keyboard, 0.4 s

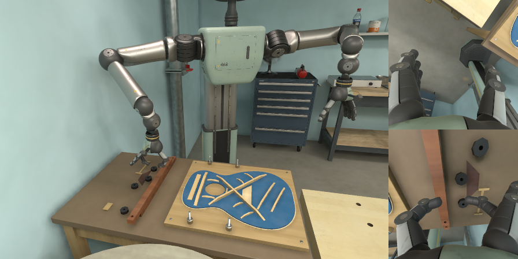R -211 594 918, -7 100 1, -98 -7 21, 41, tips 0 -30 129, 23 102 129, 0 29 131, -23 103 129. L 643 394 983, 0 100 1, -98 1 -17, 126, tips 0 76 145, 23 -74 147, 0 -74 147, -23 -74 147. Base. Camera 670, -1 41 91, 100 3 0

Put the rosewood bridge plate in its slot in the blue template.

R> a43 f37 w18 q2 l3 z2 L> a1
